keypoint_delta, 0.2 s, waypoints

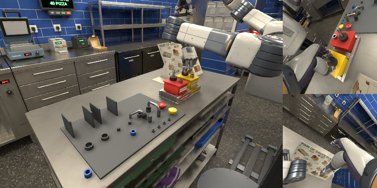R 266 -24 1086, 0 100 0, -66 0 75, 96, tips 15 -12 123, 21 106 124, 4 106 125, -13 107 122, -28 104 102. L 266 288 881, 0 100 0, -9 0 100, 33, tips 15 -23 124, 23 -71 125, 5 -70 124, -10 -43 56, -22 -42 51. Base. Camera 421, 0 45 89, 100 0 0

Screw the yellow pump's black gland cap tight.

R498500500501500499501501499 L498502499502501484499500513t501475492i500511498m500509497r500499499l501501501 B500500500
